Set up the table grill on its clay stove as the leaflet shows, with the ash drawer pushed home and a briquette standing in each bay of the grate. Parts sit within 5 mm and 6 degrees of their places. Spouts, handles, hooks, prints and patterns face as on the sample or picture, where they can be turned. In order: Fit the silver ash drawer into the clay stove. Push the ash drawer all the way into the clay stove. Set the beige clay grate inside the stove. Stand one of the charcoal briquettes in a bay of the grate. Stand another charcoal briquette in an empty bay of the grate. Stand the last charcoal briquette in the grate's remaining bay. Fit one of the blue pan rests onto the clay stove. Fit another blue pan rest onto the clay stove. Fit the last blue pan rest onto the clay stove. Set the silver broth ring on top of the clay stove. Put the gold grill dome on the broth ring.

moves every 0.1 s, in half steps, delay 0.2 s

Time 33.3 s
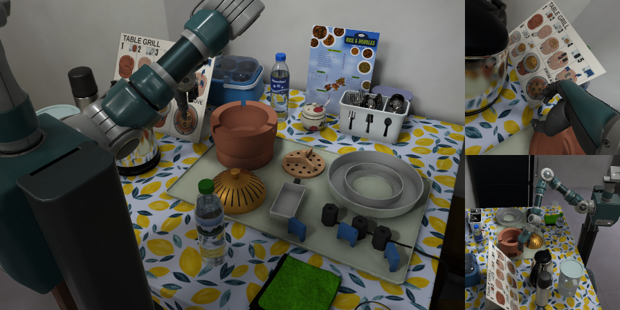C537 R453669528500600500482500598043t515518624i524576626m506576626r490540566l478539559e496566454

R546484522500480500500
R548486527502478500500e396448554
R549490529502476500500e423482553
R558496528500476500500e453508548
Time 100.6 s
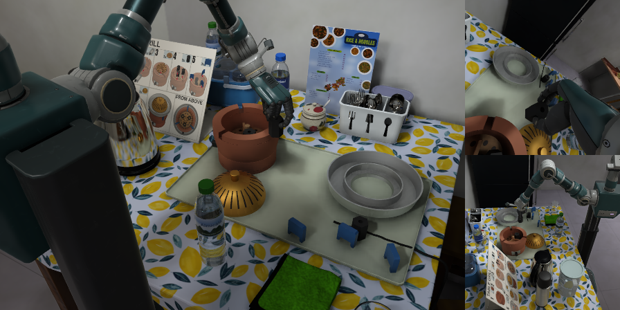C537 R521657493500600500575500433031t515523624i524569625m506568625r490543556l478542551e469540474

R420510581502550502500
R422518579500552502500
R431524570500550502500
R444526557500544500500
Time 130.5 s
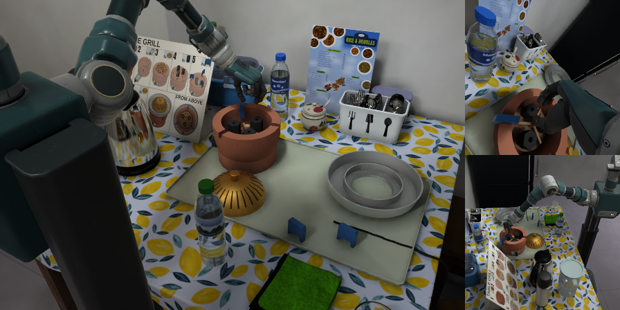C537 R508662529502600500597498478027t515526624i524568625m507568625r490541566l479539559e446553490

R561514391500562500500
R561518391500560502500e557524495
R560518393500560502500
R560520393500560500500
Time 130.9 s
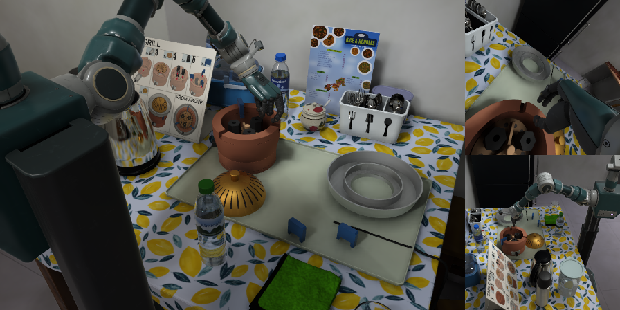C537 R521665506501600499577499436027t515526624i524568625m507568625r490541566l479539559e457553488

R558524393500560500500
R560526393500560500500
R560526395500560500500
R558528395500558500500
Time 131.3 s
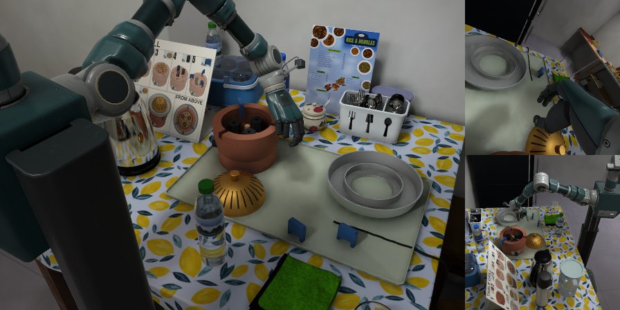C537 R534670483500600499540500409027t515526624i524568625m507568625r490541566l479539559e469559486

R556528395500558500500
R556528395500560500500
R556530395502560500500
R556534397502560500500
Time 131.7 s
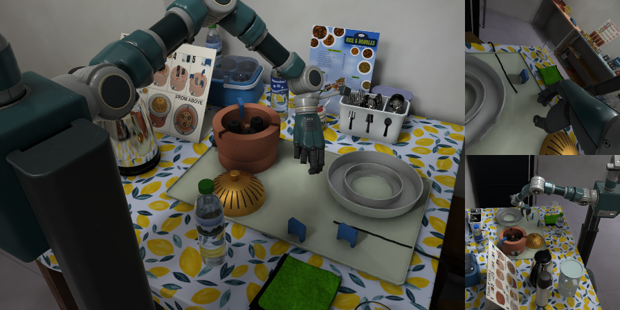C537 R547677460499600499496499400027t515526624i524568625m507568625r490541566l479539559e483571482

R554536401500560500500
R549536412500556500500e560632421
R539536423502552498500
R530524441502540498500
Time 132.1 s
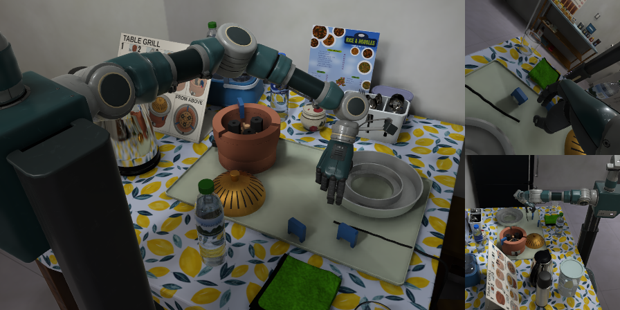C537 R559685439499600499453499412027t515526624i524568625m507568625r490541566l479539559e494598475

R514518463502526500500
R504514484500514498500
R498516496
R496512500
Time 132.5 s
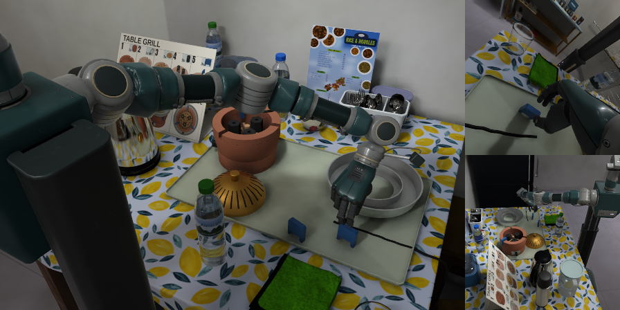C537 R565690428499600500432499427027t515526624i524568625m507568625r490541566l479539559e504613458

R496506500
hold
hold
R496498500
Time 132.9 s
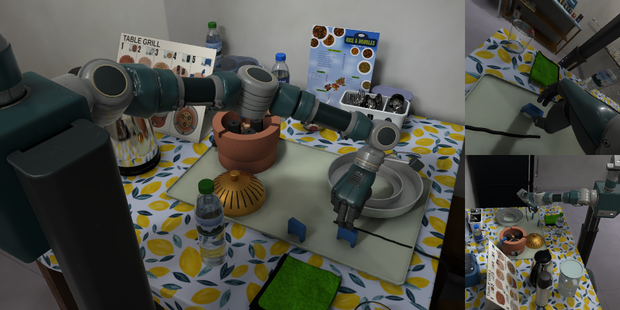C537 R565693428499600500431500428027t515526624i524568625m507568625r490541566l479539559e505615456

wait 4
R494498499
R492498501
R492498501
hold
